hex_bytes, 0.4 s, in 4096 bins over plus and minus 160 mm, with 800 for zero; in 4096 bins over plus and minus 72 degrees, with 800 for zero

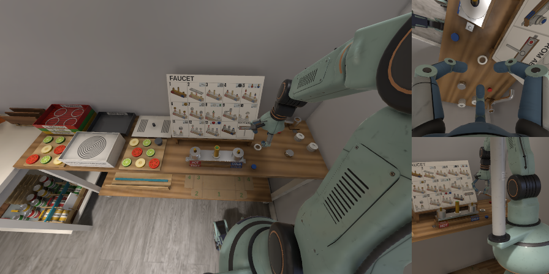R 256 534 368, -4 100 5, 13 -4 99, 52, tips 0 -34 135, 30 17 135, -29 17 135. Base. Camera 689, 0 82 57, 100 0 0

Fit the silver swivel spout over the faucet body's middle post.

425A628A37D67FD803A28800800800800800800800800800800800800
